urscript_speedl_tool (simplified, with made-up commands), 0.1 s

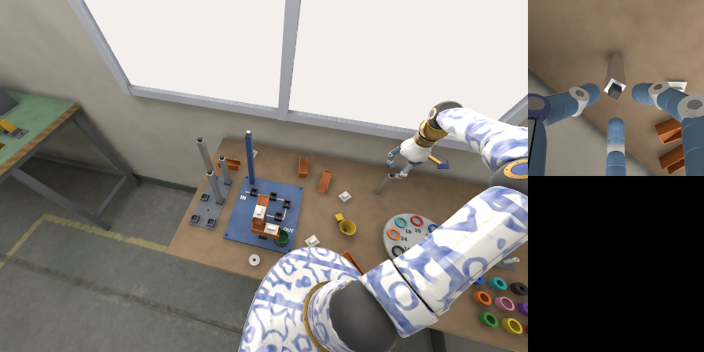R 501 634 466, 1 100 -1, -99 1 -11, 34, tips 0 -25 147, 22 13 146, -22 12 147. Base. Camera 813, 0 82 57, 100 0 0

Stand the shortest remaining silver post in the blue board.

speedl(in_tool([-0.005, 0.005, 0.024, -0.01, -0.04, 0.00]), a=5)
rq_move(194)
set_thumb([0.000, 0.000, 0.000])
set_index([0.000, 0.000, 0.000])
set_middle([0.000, 0.000, 0.000])
set_base([0.000, 0.000, 0.00])
